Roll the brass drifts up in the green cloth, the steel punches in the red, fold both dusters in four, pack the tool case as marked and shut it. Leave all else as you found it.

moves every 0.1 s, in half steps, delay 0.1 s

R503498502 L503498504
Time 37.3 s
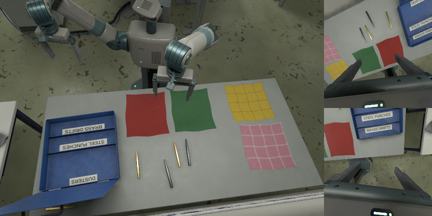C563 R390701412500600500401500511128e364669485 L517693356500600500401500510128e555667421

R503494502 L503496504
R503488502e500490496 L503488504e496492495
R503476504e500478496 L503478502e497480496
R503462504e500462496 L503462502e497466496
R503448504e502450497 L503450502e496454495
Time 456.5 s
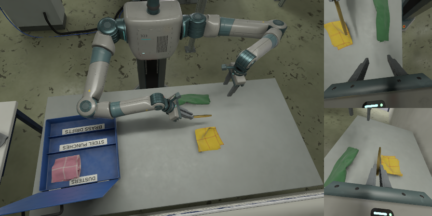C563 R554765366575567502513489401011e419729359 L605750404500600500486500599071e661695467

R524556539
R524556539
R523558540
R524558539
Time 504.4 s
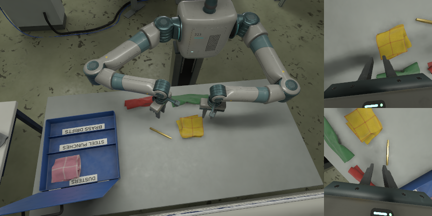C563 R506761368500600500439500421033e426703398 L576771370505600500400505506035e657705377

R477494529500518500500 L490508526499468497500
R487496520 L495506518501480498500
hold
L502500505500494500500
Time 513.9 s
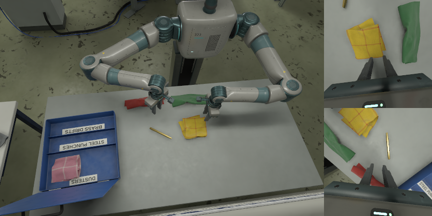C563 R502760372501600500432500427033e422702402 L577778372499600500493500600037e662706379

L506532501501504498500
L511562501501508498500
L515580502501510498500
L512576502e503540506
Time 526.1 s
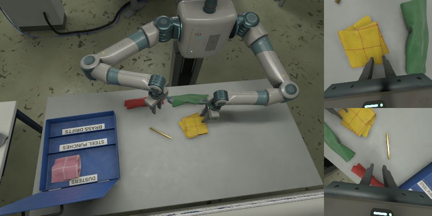C563 R501760373501600500432500427033e422702402 L575795375485599498488500599027e670721385

hold
hold
L503504504501500498495
L503506504
hold
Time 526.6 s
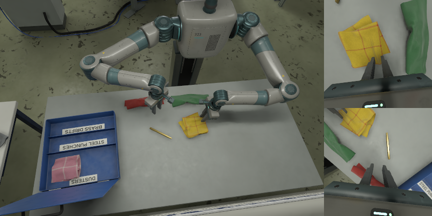C563 R502760372501600500432500427033e422702402 L575795376485599498488500599022e670721384

hold
L503506504502500501495
hold
hold
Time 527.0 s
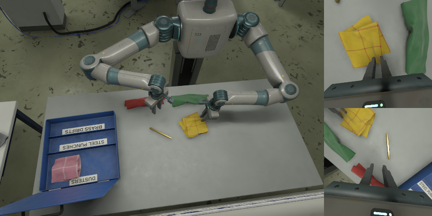C563 R502760373501600500432500427033e422702402 L575795375485599498488500599018e670721384

hold
L503506504500500500495
hold
hold
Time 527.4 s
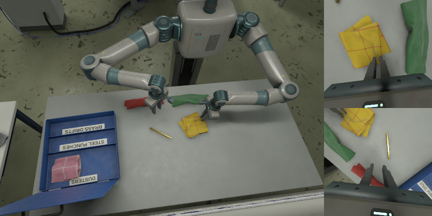C563 R502760373501600500432500427033e422702402 L575795375485599499488500599013e670721384

hold
L503504504500500500494
L503506504500500500494
hold
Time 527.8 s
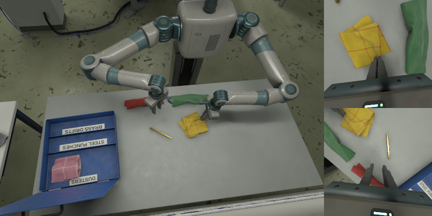C563 R502760373501600500432500427033e422702402 L575795376485599498488500599004e670721384

L503506504500500500495
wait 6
L503502502
L503500502
L503492502
L504484500
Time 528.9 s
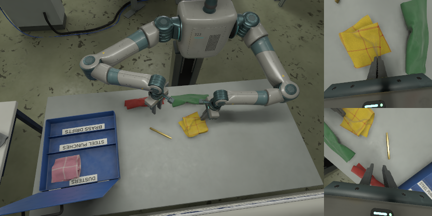C563 R501760372501600500432500427033e422702402 L575794376485599498488500599002e670721385

L504472497501500498500
L505460496502500497500
L504454493
L504450489501500494500
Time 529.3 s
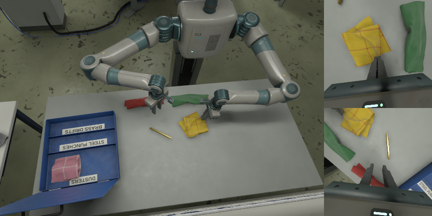C563 R502760372500600500432500427033e422702402 L576790375486599499488499599002e670717384

L505450482503500495500
L508450477504502493500
L509450471506502494500
L511450467507502495500
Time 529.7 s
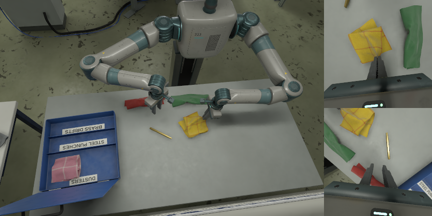C563 R501760372500600500432500427033e422702402 L577783371489599501488498599002e668712382

L512454463508500493500
L513458459508500493500
L514464455508500493500
L514470450508500493500
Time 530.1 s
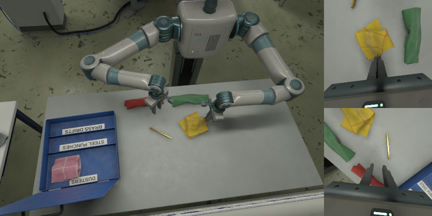C563 R502760372500600500432500427033e422702402 L578776365493600505488494599002e666707381

L513476448508500493500
L514482446510500494500
L514484446510500494500
L515486444510500494500
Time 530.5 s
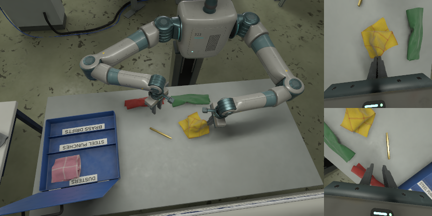C563 R501760372500600500432500427033e422702402 L580773357496599511488489599002e663705379

L512492445509500496500
L511498444508500498500
L511506444508500498500e465502489
L511512444507500499500e466502490
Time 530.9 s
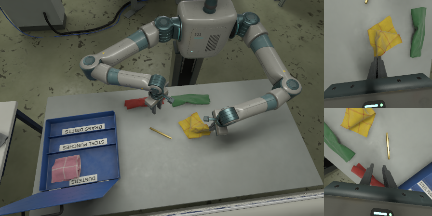C563 R501760372500600500432500427033e422702402 L581773348498599516488484598002e658704378

L510516446507500499500
L510518446506500501500
L508520449506500501500
L508524452506500501500
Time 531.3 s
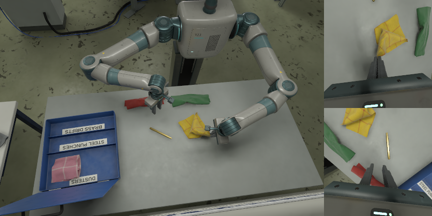C563 R501760372500600500432500427033e422702402 L583775339498598520488480597002e653705376

L508526457
L508528461504500500500
L508530465504500500500
L507532467
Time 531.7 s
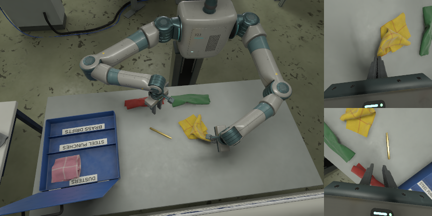C563 R502760372500600500432500427033e422702402 L583780333498597523488477596002e647708375

L506532469504500500500
L506532469
L506528473503500502500
L505522480
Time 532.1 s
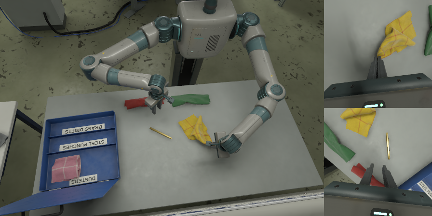C563 R501760372500600500432500427033e422702402 L584785327497597526488474596002e642711375

hold
L503504495500500500500
hold
hold
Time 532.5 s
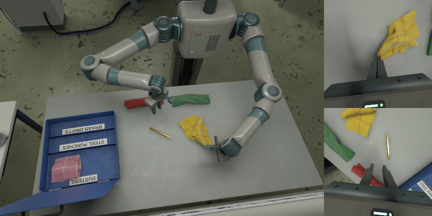C563 R502760372500600500432500427033e422702402 L584787326497596526488474596002e640712375

hold
hold
R520502505500504500503e518498480
R540506506500508500504e528500465
R570514507499512502500
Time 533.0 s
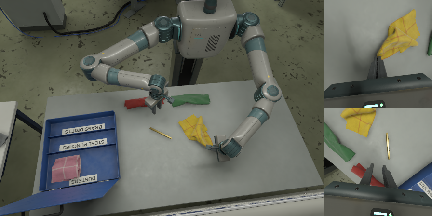C563 R502761373500600500431500427037e424702400 L584787326497596526488474596002e639712375

R590518507499516502500 L503498504
R604522507500518500500
R610524509500518500503
R611524510500518500500
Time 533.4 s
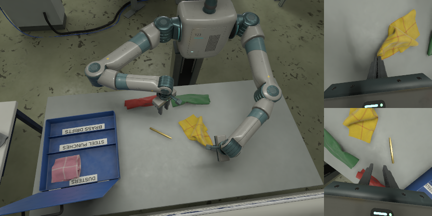C563 R515764373500600500426500433040e435704388 L584787326497596526488474596002e639712375

R611524511500520500500
R611526510500520500500
R613526511500520500503
R613526511500520500500
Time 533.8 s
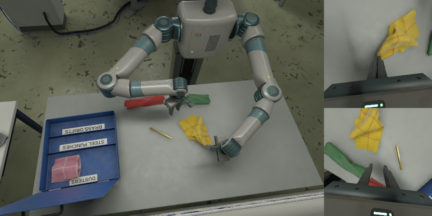C563 R532768374499600500419500441043e450708376 L584787326497596526488474596002e639712375

R613524511500520500500e610522442
R612524512500520500500e609522449
R611524511500518500500e612522455
R607528509498518499500e610528463
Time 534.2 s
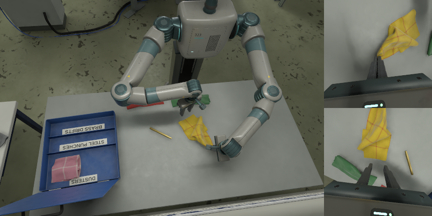C563 R549772375499600500413499450043e468712368 L584786326497596526488474596002e639712375

R602532506498518499503e602528470
R585536504499516502500
R568540501498512503500
R551544499499510506500
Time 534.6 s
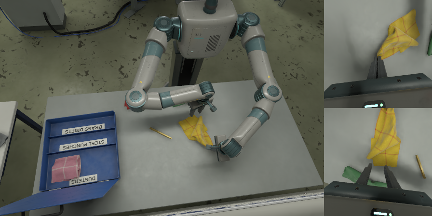C563 R563777376498600500409499458046e483715363 L584787326497596526488474596002e639712375

R540548497499508506500
R536550497498508508500
R532550495498508508500
R525546496497506505500
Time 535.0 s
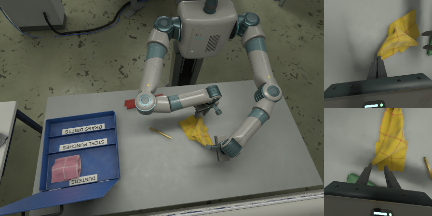C563 R570784375495600500408495462046e491720362 L584787326497596526488474596002e639712375

R516542500498504503500
R509536500
R503532502
R502526501
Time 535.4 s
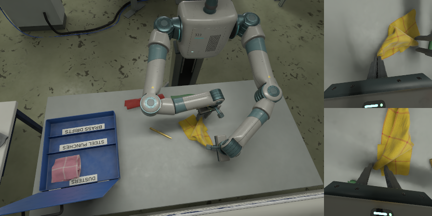C563 R572791374492600499407493464046e494724363 L584787326497596526488474596002e640712375

R501520503
hold
hold
hold
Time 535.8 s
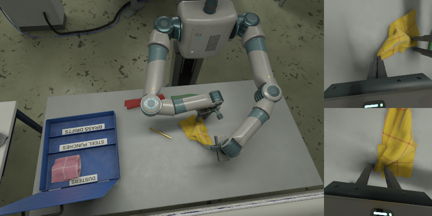C563 R573794374492600499407493464046e494725363 L584787326497596526488474596002e640712375

hold
hold
R500500500
hold
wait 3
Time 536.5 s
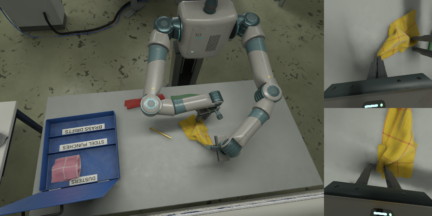C563 R572794374492600499407493464046e494725363 L584787326497596526488474596002e639712375

R499498502500500500484
hold
hold
hold
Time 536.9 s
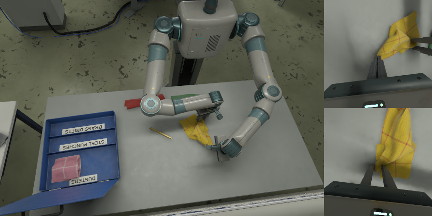C563 R572794374492600499407493464030e494725363 L584787326497596526488474596002e639712375

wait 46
R501500503500500500490
R501500503500500500490
R501500503500500500494
hold
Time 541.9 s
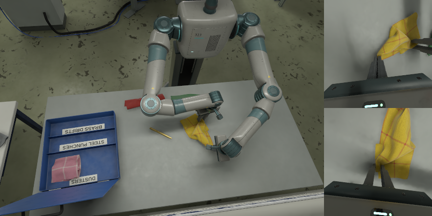C563 R572794374492600499407493464020e494725363 L584787326497596526488474596002e639712375

hold
hold
R501498503500500500493
R501498503500500500493
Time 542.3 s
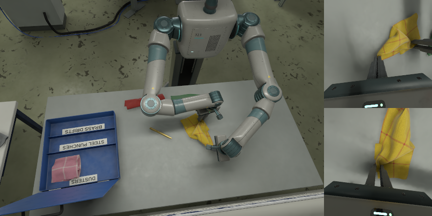C563 R572794374493600499407493464006e494725363 L584786326497596526488474596002e639712375

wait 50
R499496502
R499490502
R499480502
R499470502500500500495
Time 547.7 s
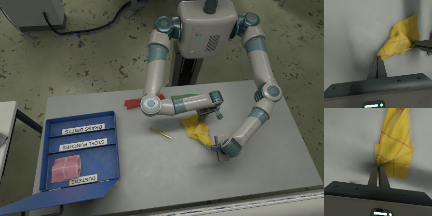C563 R572794374492600499407493464005e494725363 L584787326497596526488474596002e639712375

R501460503
R501454503
R501452503
R501456503
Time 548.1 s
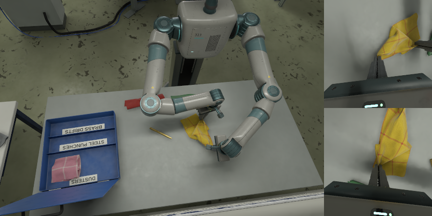C563 R572788374493600499407493464003e494721362 L584786326497596526488474596002e639712375

R501466503
hold
hold
hold
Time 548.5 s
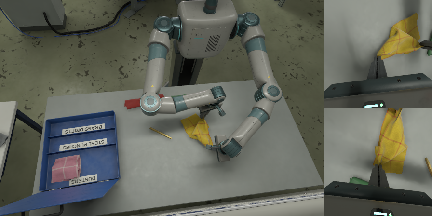C563 R572783374493600499407493464003e494719362 L584787326497596526488474596002e640712375

hold
R501490503498502499500 L499488502498500499500
R502482505499504497500 L499478502496500500500
R503468511500506496500 L497462501491500500500
R504460514500508496500 L497450501489500499500
